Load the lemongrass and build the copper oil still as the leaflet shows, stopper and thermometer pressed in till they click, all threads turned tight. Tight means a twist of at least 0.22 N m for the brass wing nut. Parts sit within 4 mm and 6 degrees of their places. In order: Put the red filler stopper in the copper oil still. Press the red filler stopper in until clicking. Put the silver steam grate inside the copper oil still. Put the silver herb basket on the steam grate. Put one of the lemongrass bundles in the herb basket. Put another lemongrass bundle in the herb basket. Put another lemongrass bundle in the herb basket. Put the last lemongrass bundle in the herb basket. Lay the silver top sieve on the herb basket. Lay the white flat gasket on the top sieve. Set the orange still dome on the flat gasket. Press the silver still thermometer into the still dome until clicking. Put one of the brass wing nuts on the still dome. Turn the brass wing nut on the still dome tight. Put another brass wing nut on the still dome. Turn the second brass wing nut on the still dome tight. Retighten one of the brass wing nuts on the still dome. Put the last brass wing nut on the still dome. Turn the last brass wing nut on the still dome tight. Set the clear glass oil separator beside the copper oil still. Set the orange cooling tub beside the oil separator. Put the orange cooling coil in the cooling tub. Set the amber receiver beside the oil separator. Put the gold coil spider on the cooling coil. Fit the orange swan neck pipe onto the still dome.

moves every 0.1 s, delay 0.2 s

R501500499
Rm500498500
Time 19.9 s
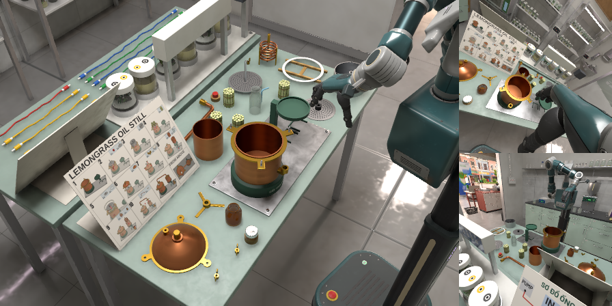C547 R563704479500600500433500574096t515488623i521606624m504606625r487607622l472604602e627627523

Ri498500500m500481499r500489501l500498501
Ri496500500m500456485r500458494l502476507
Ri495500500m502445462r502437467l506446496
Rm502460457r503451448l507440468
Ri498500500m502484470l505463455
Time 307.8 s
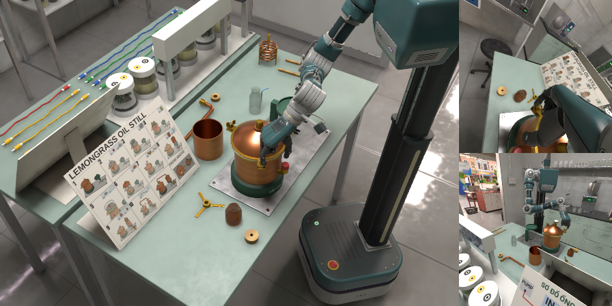C547 R527756486501600500407501464039t515507625i517580626m506543574r490540566l479539560e569734572

R495499513i499507499
R500500514i498506499
R505500514i498504499
R509500512
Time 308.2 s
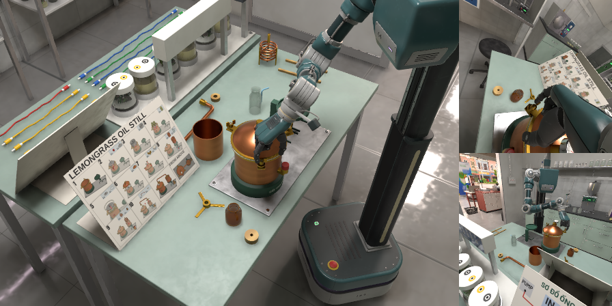C547 R525756490501600500407501463043t515508625i517588625m506543574r490540566l479539560e568733575

R513500508i498498500
R515500503i498495501
R516501498i498493501
R516501494i499491501
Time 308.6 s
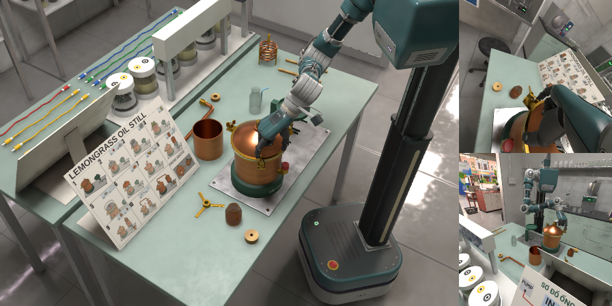C547 R528756493500600500407500464046t515507625i515594624m506543574r490540566l479539560e570734579

R514501490i501490501l499499499
R510501487i503489501
R505501483i504489501
R499501482i504492500
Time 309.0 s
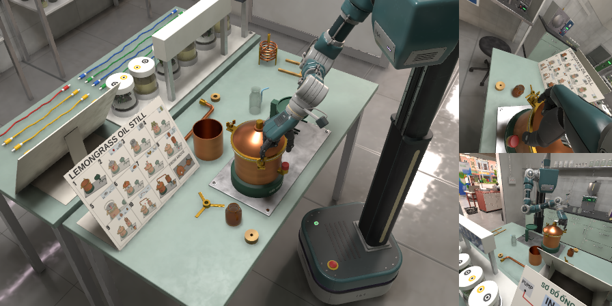C547 R531756492500600501406501465045t515507625i512591625m506543574r490540566l479539560e572735577

R492500487
R488500493i502502500
R487500500i501504501
R488500504i500506501e491496505
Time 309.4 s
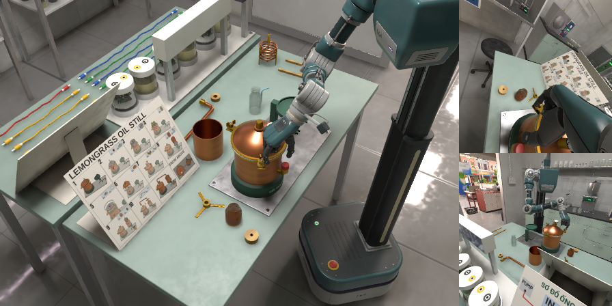C547 R529756486501600500407501464038t515507625i516578625m506543574r490540566l478539559e570735572

R490500508i500508500
R493500511i499509500
R498500514i498509499
R502501515i498507499
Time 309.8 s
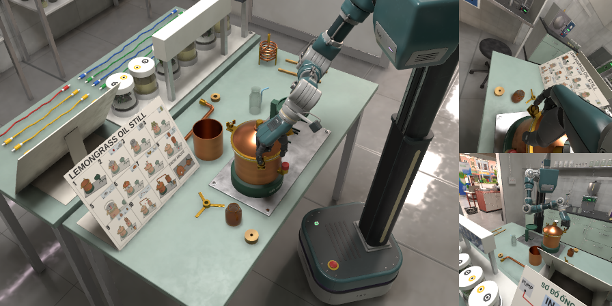C547 R525756488501600500407501463039t515508625i518581626m506543574r490540566l478539559e568734573

R508501513i498503499
R512500510i497500500
R514500505i497497500
R516500499i498494501l501500501
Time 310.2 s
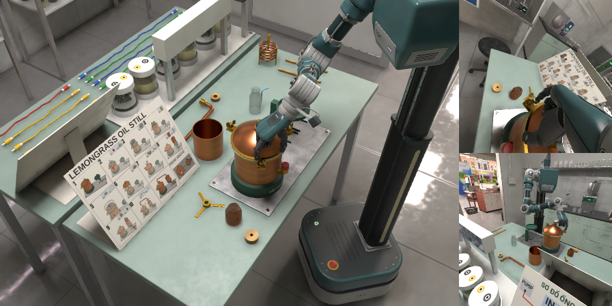C547 R526757493501600500407501464045t515507625i516593625m506543574r490540566l478539559e569734578

R517501495i499492501
R516501492i501491501
R511501488i502490501
R506501484i503490501
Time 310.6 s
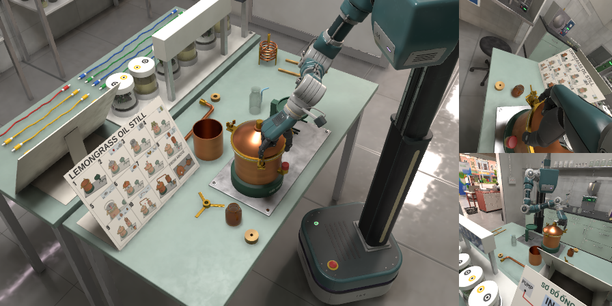C547 R531757492501600501407501464045t515507625i512592625m506543574r490540567l479539560e572735577

R500500483i503492500
R494500485i503497500
R489500490i503501500
R487501497i502504500
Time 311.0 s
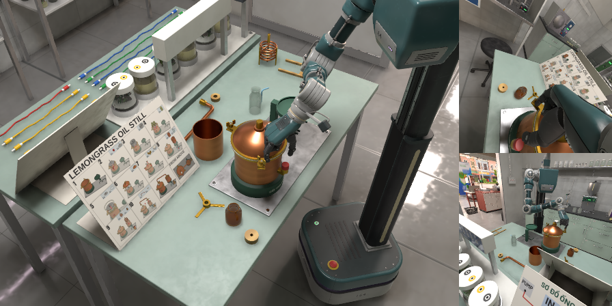C547 R531757488501600500407501464039t515507625i514580625m506543574r490540567l479539560e572735574

R488501503i501506500
R489500507i500508500
R492500510i500509500
R496500513i499508500
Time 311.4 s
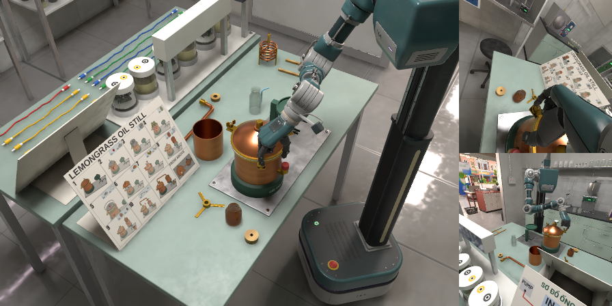C547 R526757487501600500407501464039t515508625i517581625m506543574r490540567l479539560e569734573

R502500514i498507500e499500514
R506500514i498504500
R510500511
R513500507i497497500
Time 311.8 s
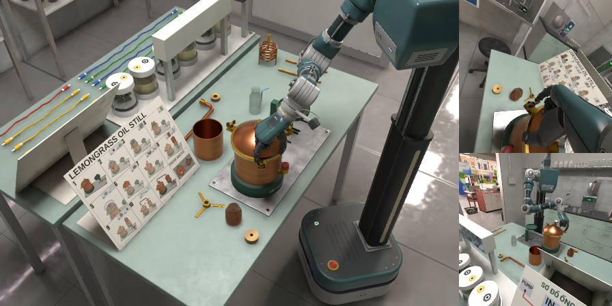C547 R525757492501600500407501463045t515507625i517592625m506543574r490540567l479539560e569734578

R516500501i497495500
R517501497i498493500
R516501493i500491501
R514500490i502490501l499499499
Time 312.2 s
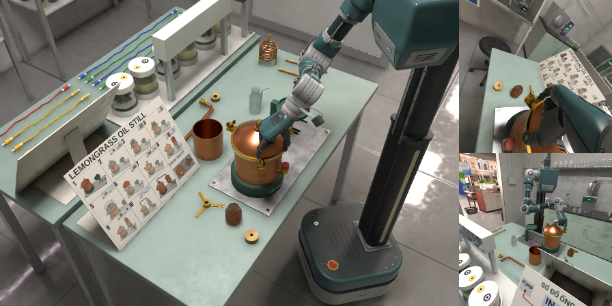C547 R529757493501600501407501464046t515507625i513593624m506543574r490540567l479540560e571735578

R508500486i503490501
R504500482i504490501
R497501483i504494501
R491501488i503499500
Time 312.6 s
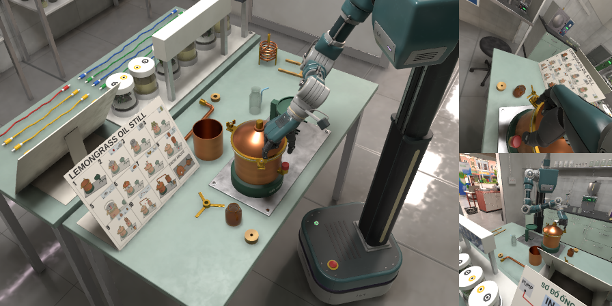C547 R532757489501600501406501465040t515507625i514582625m506543574r490540566l478539559e572736574

R487501495i502502500
R487500501i501505500
R489500506i500508500
R491500509i499509500
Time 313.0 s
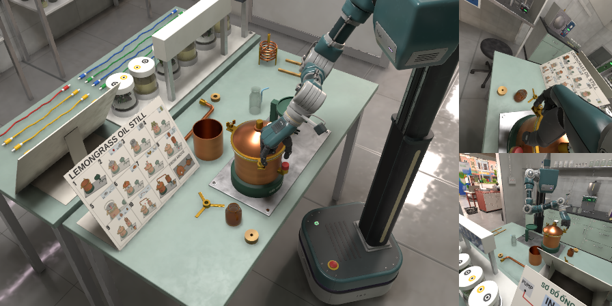C547 R527757486501600500407501464038t515508625i517578626m506543574r490540566l478539559e570734572

R495500512i498509500
R499500514i498508500
R504500514i497505499
R509500512
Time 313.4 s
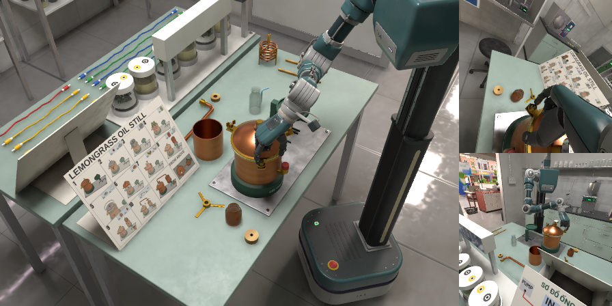C547 R525757490501600500407501463043t515508625i517589626m506543574r490540566l478539559e569734576

R513500507i497498499e503501508
R515500503i498496500
R514500497i499494501l501500501
R515501494i500493501
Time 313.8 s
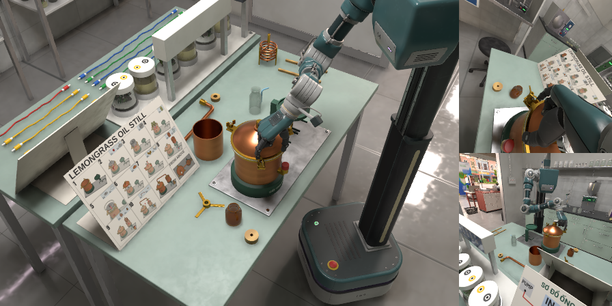C547 R527757493500600500407500464046t515507625i514593624m506543574r490540566l479540559e571735579

R512500495i501491501
R508500497i503490501l500499500
Ri504489501
Ri504488501l499499500
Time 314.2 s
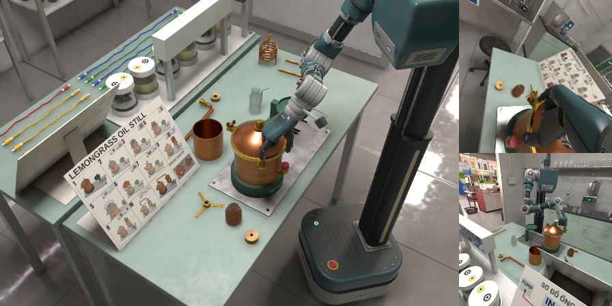C547 R530757492501600501407501465045t515507625i512593624m506543574r490540567l479540560e572735578

Ri505487501
Ri505486501
Ri505485501
hold
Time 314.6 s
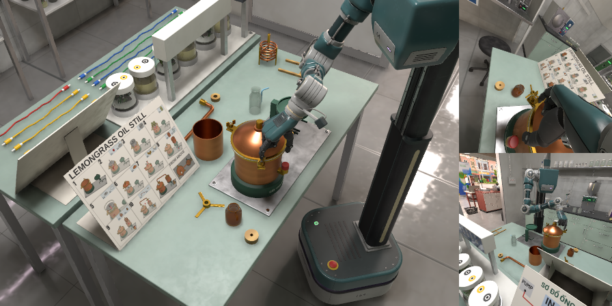C547 R530757492501600501406501465045t515507625i513591625m506543574r490540566l479539560e572735578

Ri504485501
Ri504484500
R505501500
R501501504i505484500l500499500
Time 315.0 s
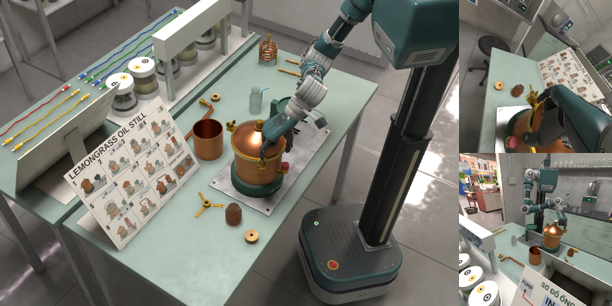C547 R530757492500600501406501465044t515507625i514589625m506543574r490540566l479539560e572735577

R499501506
hold
R504501501i502492500
R508501498i501494500
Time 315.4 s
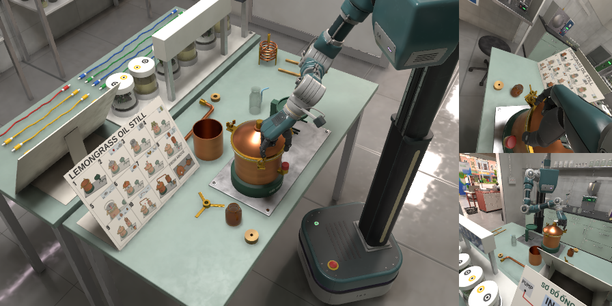C547 R529757494500600501407501464039t515507625i517581625m506543574r490540566l480539560e571735579

R510501495i501495500l498499500
R511501492i501496500
R510501490i501496500
R508501488i502496500l498500500
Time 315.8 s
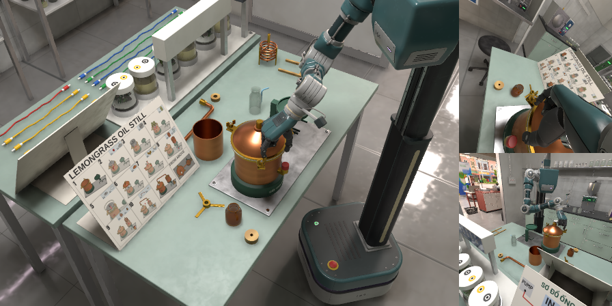C547 R530757493500600501406501465040t515508625i515582625m506543574r490540566l479539560e572735577

R507501486i503496500
R505500485i504497501
R505500486i505498501l501500500
Ri505500501
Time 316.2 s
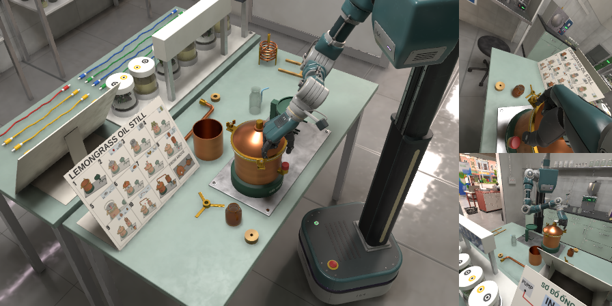C547 R531757491500600501406501466040t515507625i513582625m506543574r490540566l477538560e572736575

Ri506502501
R505501489i506503501
Ri507504501
Ri507505500
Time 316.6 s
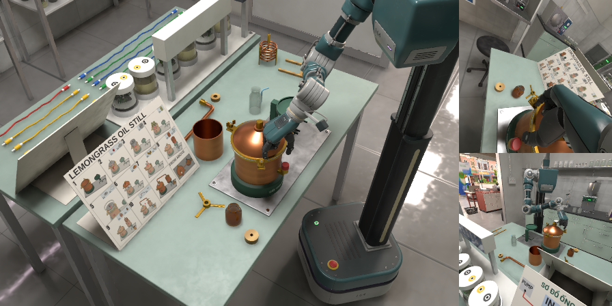C547 R531757491500600501406500467039t515507625i513581626m506543574r490540566l478538560e572736574

Ri508506500
Ri508508500
Ri509509501
R505500488i510509501
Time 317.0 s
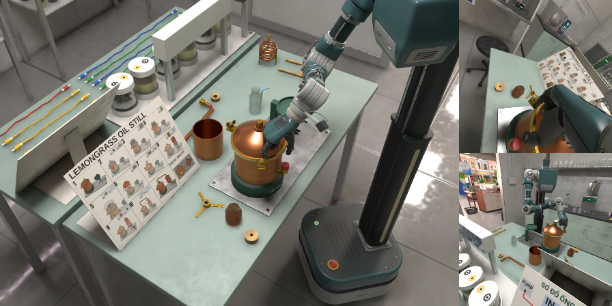C547 R531757490500600501405500468039t515508625i513581625m506543574r490540566l478538560e572736574

R504500485i510510500
R502500481i511510500
R502500481i511512500
Ri512514500
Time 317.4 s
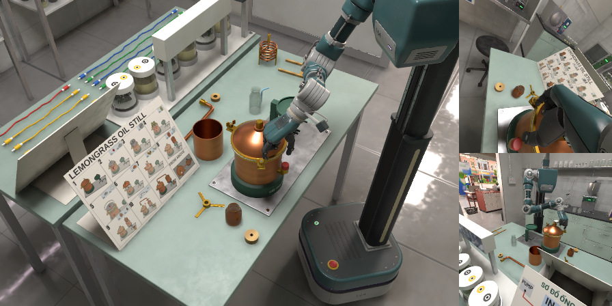C547 R531757490500600501405500468039t515508625i513580625m506543574r490540566l478538560e572736573

Ri513516500
Ri513517500
Ri514518500
Ri515520500
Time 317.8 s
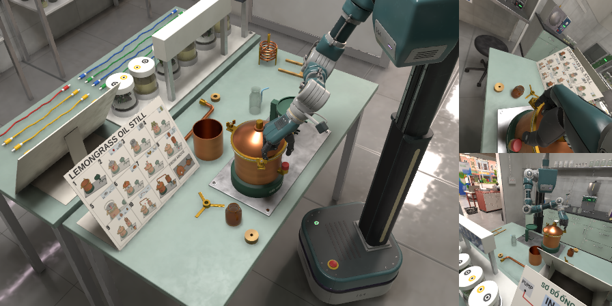C547 R530757490500600502405500469039t515508625i513580625m506543574r490540566l478538560e572735571

Ri516520499
Ri517521499
Rt500501499i509508500l501501500
R503501490t500504499i504501500
R504500497t500504500i502500500
R506497503t500506500i502500500
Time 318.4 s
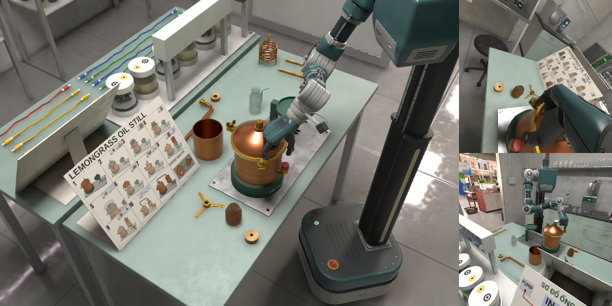C547 R530757490500600502405500469038t515508624i513579625m506543574r490540566l479539560e572736571

R506491507i502495500r500500499
R505477507500494500500t501510499i503488499m500500497r500500497l500500498e490495510
R503464506500493500500t500501500i501501500m500501500r499500500l500499500e483491503
R500457511500488500500m500500501r500500501
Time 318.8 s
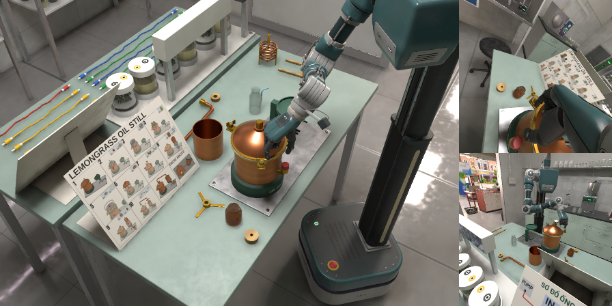C547 R532755491501600500407501464030t515515624i515576625m506543574r490540566l479539560e572736575

R498459519500483499500l500500501
R497470533500482499500
R496483546500482500500
R496494554500482500500
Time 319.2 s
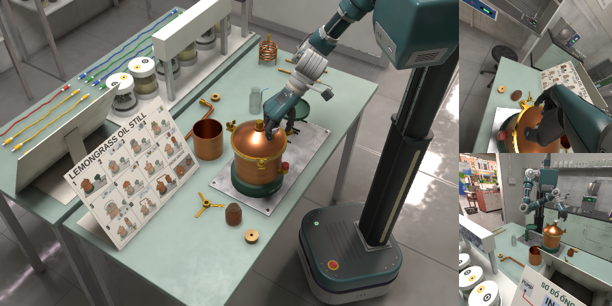C547 R531738498501600500415500448030t515515624i515579625m506543574r490540566l479539560e565732580

R495499555500483499500
R495500555500484499500
R495500554500484500500
R495500554500484500500
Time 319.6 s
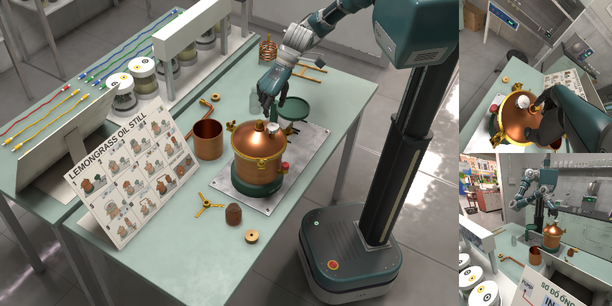C547 R529735524501600500433501426031t515515624i515579625m506543575r490540566l479539560e567723612

R495500555500483500500
R495500555500483499500
R495500555500484499500
R495500555500484500500
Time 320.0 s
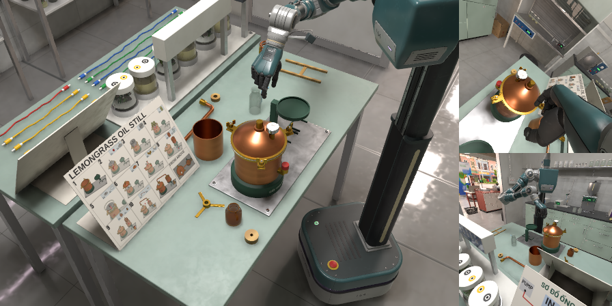C547 R527735548501600501453501412031t515515624i515579625m506543575r490540566l479539560e576706638

R495500555500484500500
R495499555500484499500
R495499554500483499500
R494502554500483500500
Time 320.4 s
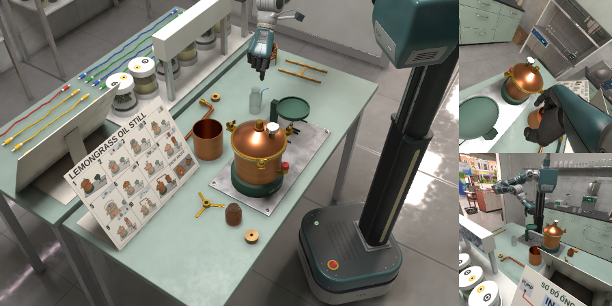C547 R525735569501600501472501404031t515515624i515579625m506543575r490540566l479539560e583689650

R495505553500482500500
R496514547500481500500
R497525538500480500500
R499539527500480500500
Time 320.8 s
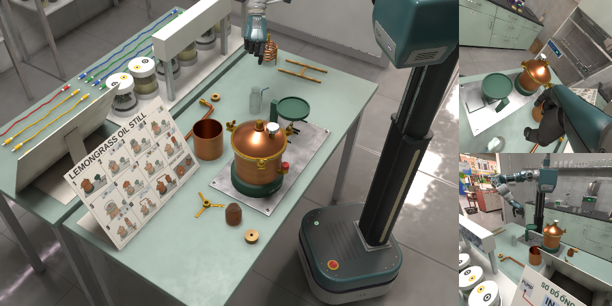C547 R522736592500600501497501400031t515515624i515579625m506543575r490540566l479539560e588673656

R500548516500481500500
R501554506501482499500
R502555500501483499500
R502550497501485500500
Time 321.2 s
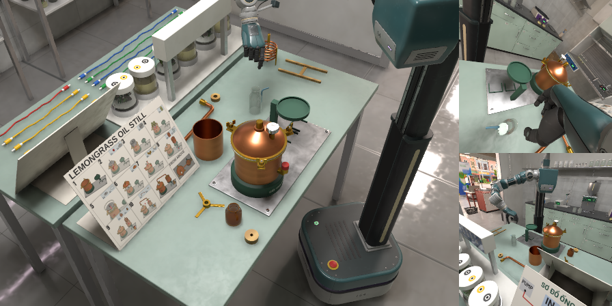C547 R521756604501600500527500404031t515515624i515579625m506543575r490540566l479539560e585691650

R502543497501489501500
R502532498501493501500
R502522499
R501511500500499500500
